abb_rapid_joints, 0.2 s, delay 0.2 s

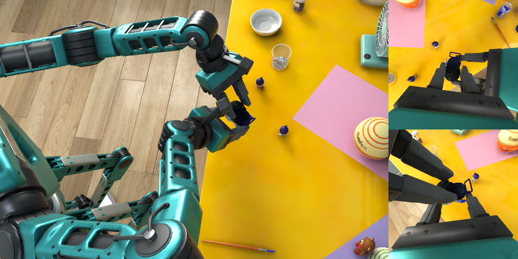R joints -49 138 35 124 -139 44 100, 519 -200 91, 74 7 -67, 10 -100 0, 59. L joints 79 -18 -46 43 -116 85 -33, 539 -191 130, 6 -52 -85, -100 -10 -1, 37. Torso joints 36. Camera 271 -517 932, 17 38 -91, 81 -58 -9
T_ROB_R: MoveAbsJ [-48.6,137.6,34.7,124.0,-138.9,44.2,100.2], vmax, fine, tool0;
T_ROB_R: g_MoveTo 59.0;
T_ROB_L: MoveAbsJ [79.4,-18.4,-46.4,42.9,-116.3,85.0,-33.5], vmax, fine, tool0;
T_ROB_L: g_MoveTo 36.8;
Set_torso [35.6];

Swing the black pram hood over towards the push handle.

T_ROB_R: MoveAbsJ [-48.6,137.7,34.8,124.0,-138.8,44.1,100.2], vmax, fine, tool0;
T_ROB_R: g_MoveTo 53.0;
T_ROB_L: MoveAbsJ [81.8,-20.9,-46.1,38.0,-115.9,84.0,-34.6], vmax, fine, tool0;
T_ROB_L: g_MoveTo 34.0;
